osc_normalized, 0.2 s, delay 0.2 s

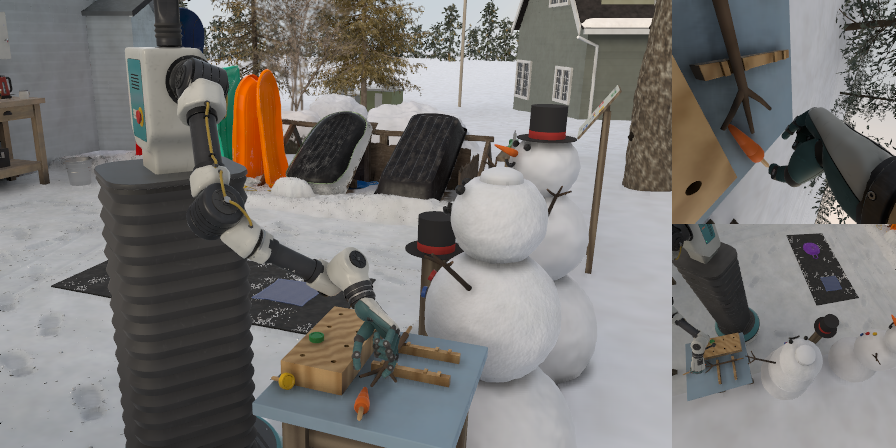R 182 -656 802, -56 -43 -71, 76 -61 -22, 28, tips 15 17 124, 15 77 125, 6 44 74, -10 40 66, -21 39 60. Base. Camera -453 -1617 1451, 48 83 -28, 87 -50 0

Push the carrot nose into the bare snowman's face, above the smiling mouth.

[-0.062, -0.021, -0.150, 0.000, 0.000, 0.000, 0.42, 0.000, 0.000, 0.000, 0.000, 0.000, 0.000, 0.000, 0.000, 0.000, 0.000, 0.000, 0.000, 0.000, 0.000, 0.000, 0.000, 0.000, 0.000]
